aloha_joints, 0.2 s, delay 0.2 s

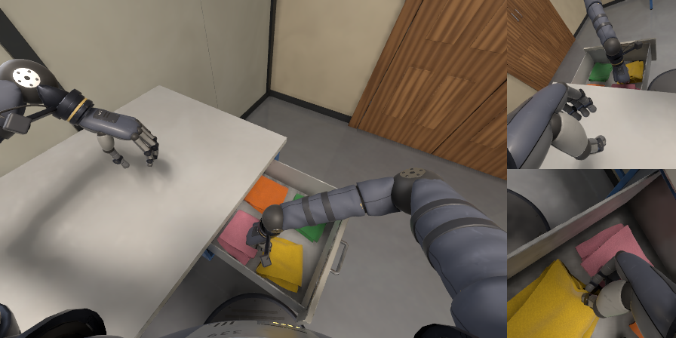R joints 64 19 -117 97 54 -50 16, 345 -32 671, -8 -41 -91, 17 89 -42, 0, tips 16 38 124, 17 54 124, 7 45 63, -10 43 56, -22 42 51. L joints 55 71 -44 104 115 -84 -45, 435 296 1018, -13 -4 -99, -20 98 -1, 40, tips 15 -19 124, 21 -74 125, 4 -75 125, -13 -75 122, -28 -77 109. Torso joints 693. Base. Head 2 52. Camera 125 3 1398, 62 2 -79, 4 -100 0
[0.956, 1.233, -0.770, 1.817, 2.001, -1.471, -0.788, 0.42, 0.015, -0.019, 0.124, 0.021, -0.074, 0.125, 0.004, -0.075, 0.125, -0.013, -0.075, 0.122, -0.028, -0.077, 0.109, 1.125, 0.332, -2.037, 1.698, 0.942, -0.869, 0.274, 0.00, 0.016, 0.038, 0.124, 0.017, 0.054, 0.124, 0.007, 0.045, 0.063, -0.010, 0.043, 0.056, -0.022, 0.042, 0.051, 0.693, 0.000, 0.000, 0.000, 0.035, 0.906]

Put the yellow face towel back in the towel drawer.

[0.957, 1.232, -0.770, 1.816, 2.002, -1.473, -0.787, 0.42, 0.015, -0.020, 0.124, 0.021, -0.075, 0.125, 0.004, -0.075, 0.125, -0.013, -0.075, 0.122, -0.028, -0.077, 0.109, 1.134, 0.324, -2.055, 1.648, 0.979, -0.830, 0.235, 0.00, 0.019, 0.069, 0.109, 0.022, 0.027, 0.110, 0.007, 0.044, 0.063, -0.010, 0.043, 0.056, -0.021, 0.042, 0.051, 0.693, 0.000, 0.000, 0.000, 0.036, 0.905]
